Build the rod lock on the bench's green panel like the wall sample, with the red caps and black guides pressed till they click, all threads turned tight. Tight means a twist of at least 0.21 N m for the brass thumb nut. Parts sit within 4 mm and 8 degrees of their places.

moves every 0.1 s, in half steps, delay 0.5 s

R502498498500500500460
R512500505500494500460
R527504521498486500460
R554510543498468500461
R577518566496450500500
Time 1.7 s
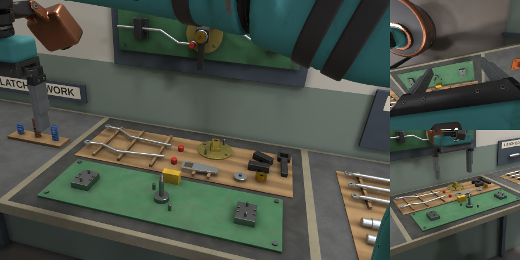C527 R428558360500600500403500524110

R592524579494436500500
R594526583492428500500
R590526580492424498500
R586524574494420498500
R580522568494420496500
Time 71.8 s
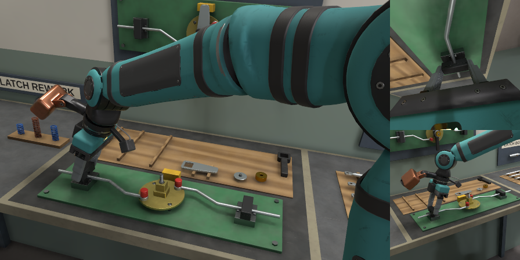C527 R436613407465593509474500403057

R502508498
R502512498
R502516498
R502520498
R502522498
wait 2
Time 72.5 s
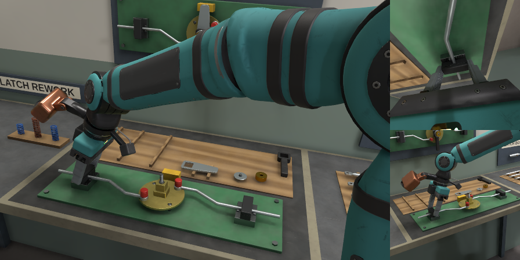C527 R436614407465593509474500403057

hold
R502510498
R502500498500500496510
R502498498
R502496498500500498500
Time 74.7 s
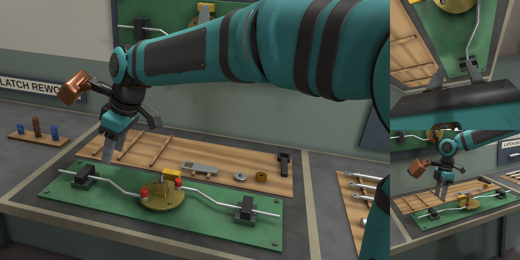C527 R455603413474596506475500403051

R616522534495500482500
R593530527497500486500
R565534517499500490500
R532526508500500494500
hold
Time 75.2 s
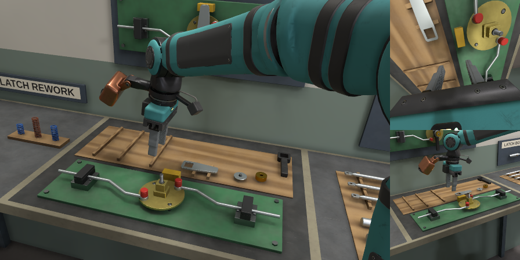C527 R481603422490599502475500403051

hold
hold
R502518498
R502538498
R502556498
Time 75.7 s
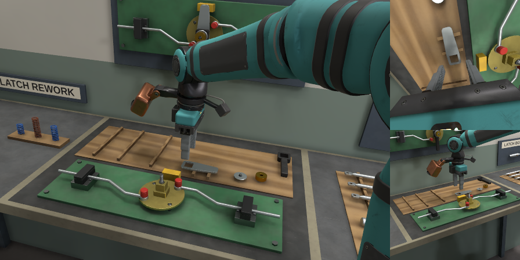C527 R499609428499600500475500403051

R500556498
R500538498
hold
hold
hold
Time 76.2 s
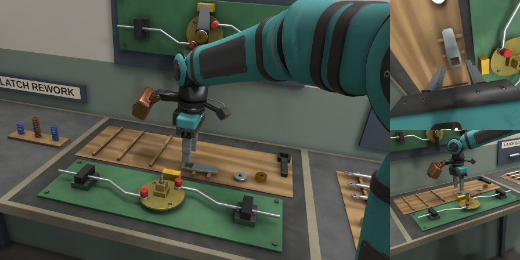C527 R500612428500600500475500403051

R502496498500500500460
R502498498500500500460
R502498498500500500460
hold
hold
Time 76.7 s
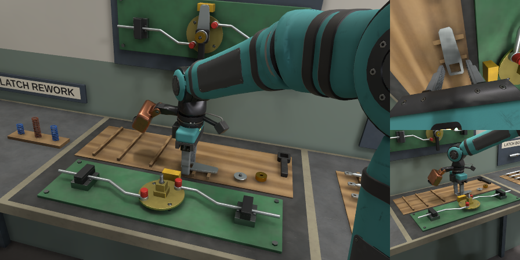C527 R499620428500600500475500403051

hold
R502478498502496500500
R500456494502490500500
R495434484502470500500
R488428469500450500500
R482436459500432500500
R477446449498424500500
R475460445498420500500
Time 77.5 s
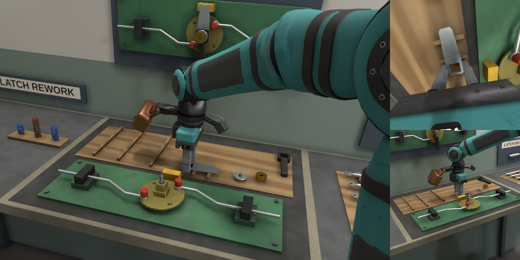C527 R499620428500600500475500403035

R475468443498420500500
R477474443500420500500
R477478443500422500500
R475480443500422500500
R473484439500420500500
